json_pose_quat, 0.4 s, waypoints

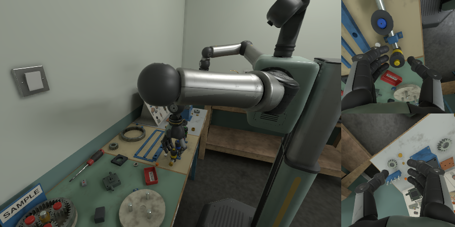R 471 -363 174, 0 -1 -100, 33 94 -1, 43, tips 0 -31 145, 23 28 146, 0 29 147, -23 29 146. L 391 230 73, -1 1 -100, -98 20 1, 42, tips 0 31 145, 23 -29 147, 0 -29 147, -23 -28 147. Base. Camera 120 790 553, 43 -80 -42, -88 -48 3
{"right": {"position": [0.471, -0.363, 0.174], "rotation": [0.001, 0.168, 0.986, -0.006], "gripper": 0.043, "thumb": [0.000, -0.031, 0.145], "index": [0.023, 0.028, 0.146], "middle": [0.000, 0.029, 0.147], "ring": [-0.023, 0.029, 0.146]}, "left": {"position": [0.391, 0.230, 0.073], "rotation": [0.002, 0.634, -0.773, -0.005], "gripper": 0.042, "thumb": [0.000, 0.031, 0.145], "index": [0.023, -0.029, 0.147], "middle": [0.000, -0.029, 0.147], "ring": [-0.023, -0.028, 0.147]}, "base": [0.000, 0.000, 0.000]}

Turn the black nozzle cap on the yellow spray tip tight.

{"right": {"index": [0.023, 0.029, 0.146], "middle": [0.000, 0.029, 0.146]}, "left": {"rotation": [0.002, 0.625, -0.781, -0.006], "gripper": 0.022, "thumb": [0.000, 0.021, 0.145], "index": [0.023, -0.020, 0.147], "middle": [0.000, -0.020, 0.147], "ring": [-0.023, -0.021, 0.147]}}
